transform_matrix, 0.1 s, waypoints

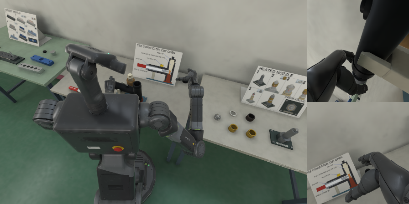R 427 -411 322, 71 54 -45, 65 -75 13, 96, tips 15 -12 123, 21 106 124, 4 106 125, -13 107 122, -28 104 102. L 530 137 116, 73 42 -55, -67 23 -71, 65, tips 15 -7 124, 24 -86 125, 7 -87 125, -10 -42 57, -22 -42 53. Base. Camera -331 -190 996, 61 -2 -79, 0 -100 3
right matrix: 0.270 0.651 0.709 0.427 0.385 -0.748 0.540 -0.411 0.883 0.127 -0.452 0.322; gripper: 0.096; thumb: 0.015 -0.012 0.123; index: 0.021 0.106 0.124; middle: 0.004 0.106 0.125; ring: -0.013 0.107 0.122; little: -0.028 0.104 0.102
left matrix: 0.167 -0.668 0.725 0.530 -0.879 0.232 0.416 0.137 -0.446 -0.707 -0.549 0.116; gripper: 0.065; thumb: 0.015 -0.007 0.124; index: 0.024 -0.086 0.125; middle: 0.007 -0.087 0.125; ring: -0.010 -0.042 0.057; little: -0.022 -0.042 0.053
base: 0.000 0.000 0.000

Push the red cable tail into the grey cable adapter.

right matrix: 0.270 0.651 0.709 0.427 0.385 -0.748 0.540 -0.410 0.882 0.127 -0.453 0.322
left gripper: 0.069; thumb: 0.015 -0.005 0.125; index: 0.024 -0.089 0.125; middle: 0.007 -0.090 0.125; ring: -0.010 -0.041 0.062; little: -0.021 -0.040 0.058
base: 0.000 0.000 0.001
